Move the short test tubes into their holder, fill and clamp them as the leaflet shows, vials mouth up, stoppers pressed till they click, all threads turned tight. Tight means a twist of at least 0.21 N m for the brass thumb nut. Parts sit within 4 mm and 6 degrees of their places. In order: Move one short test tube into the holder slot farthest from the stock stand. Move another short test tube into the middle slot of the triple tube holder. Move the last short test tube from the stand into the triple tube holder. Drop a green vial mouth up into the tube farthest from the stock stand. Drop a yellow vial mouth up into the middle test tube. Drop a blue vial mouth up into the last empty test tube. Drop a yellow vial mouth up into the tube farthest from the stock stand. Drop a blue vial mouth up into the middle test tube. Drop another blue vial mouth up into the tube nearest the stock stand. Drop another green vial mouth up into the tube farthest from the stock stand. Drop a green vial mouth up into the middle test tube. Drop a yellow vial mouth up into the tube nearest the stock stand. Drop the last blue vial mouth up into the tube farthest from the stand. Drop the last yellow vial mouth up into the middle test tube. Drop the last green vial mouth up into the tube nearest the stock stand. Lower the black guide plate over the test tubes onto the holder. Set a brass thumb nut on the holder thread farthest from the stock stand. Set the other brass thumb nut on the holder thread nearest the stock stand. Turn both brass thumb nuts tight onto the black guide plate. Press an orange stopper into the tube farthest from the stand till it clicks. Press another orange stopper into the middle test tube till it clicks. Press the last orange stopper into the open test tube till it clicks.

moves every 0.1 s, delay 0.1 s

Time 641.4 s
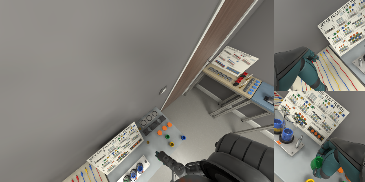C556 R546735239501600500426501568033t515522624i524569625m506571625r490541557e628624241 L438704162501600500560499420096t515512623i521394624m504394625r487393622e405581122

R459476479
R458477480
R458479479
R457483478e476515480
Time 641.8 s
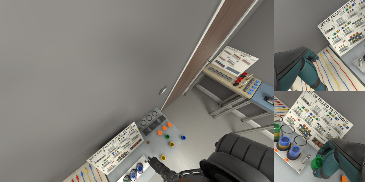C556 R528725230501600500426501568033t515522624i524569625m506571625r490542556e622629233 L438704162501600500560499420096t515512623i521394624m504394625r487393622e405581122

R456489478e470517481
R454496478
R455501477
R460503479
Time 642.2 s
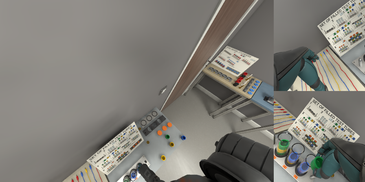C556 R509720220501600500426500568033t515522624i524569625m506571625r490542556e609636223 L438704162501600500560499420096t515512623i521394624m504394625r487393622e405581122

R466502483
R475502487
R483501491
R492501496
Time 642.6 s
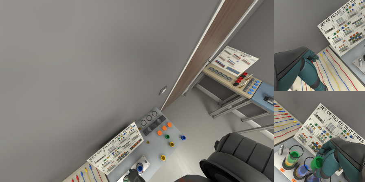C556 R494721213500600500426500567033t515522624i524569625m506571625r490542556e596640216 L438704162501600500560499420096t515512623i521394624m504394625r487393622e405581122

hold
hold
R501500500
hold
hold
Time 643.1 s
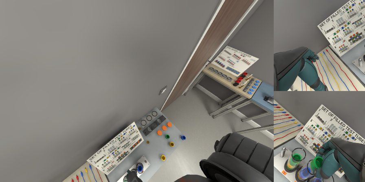C556 R492721212500600500426500567033t515522624i524569625m506571625r490542556e594640216 L438704162501600500560499420096t515512623i521394624m504394625r487393622e405581122

R500505500
R500510499
R499511499
R500509500t501510498i499494499m500496499r500501500
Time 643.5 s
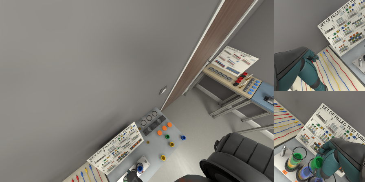C556 R492724212500600500426500567033t515522624i524569625m506571625r490542556e593641216 L438704162501600500560499420096t515512623i521394624m504394625r487393622e405581122

R500507500t500504500i500498500m500498500
R500505500t500499500i500501500m500501500r500499500
Rt500497500i500503500m500503500r500499500
R501499500t500495500i500505500m500505500
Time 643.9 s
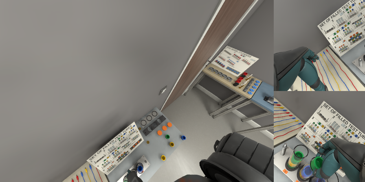C556 R492727212500600500426500567036t515520625i524571626m506571625r490542556e592641216 L438704162501600500560499420096t515512623i521394624m504394625r487393622e405581122

R505493502t500494500i500509500m500508500r500499504
R511488504t500496500i500506500m500505500r500499507
R524490510r500499508
R537495515r500499506e534491516
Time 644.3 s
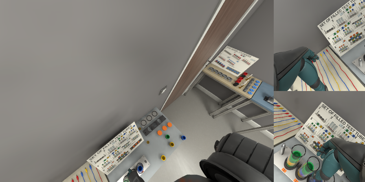C556 R496723213500600500426500567049t514514624i524579626m506579625r490541561e595640216 L438704162501600500560499420096t515512623i521394624m504394625r487393622e405581122

R546498518
R548500519
R548506519r500500501
R547512520
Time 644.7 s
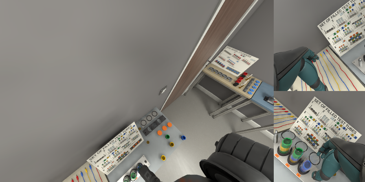C556 R515723220500600500426500567050t515514624i524579626m506579625r490540565e611635224 L438704162501600500560499420096t515512623i521394624m504394625r487393622e405581122

R545519519500500500500
R543525517
R542529516e513493519
R541530516e510495518
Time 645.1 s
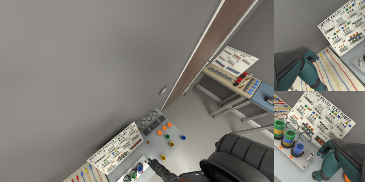C556 R534732228500600499426501567050t515514624i524579626m506579625r490540566e621629232 L438704162501600500560499420096t515512623i521394624m504394625r487393622e405581122

R541530517e507496516
R540529516t500501500
R536527515
R531523513
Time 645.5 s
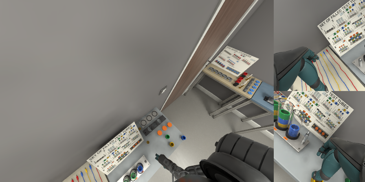C556 R552744235500600499426501567049t515514624i524579626m506579625r490540566e625627239 L438704162501600500560499420096t515512623i521394624m504394625r487393622e405581122

R523517509
R515511506
R507506503
R503502501
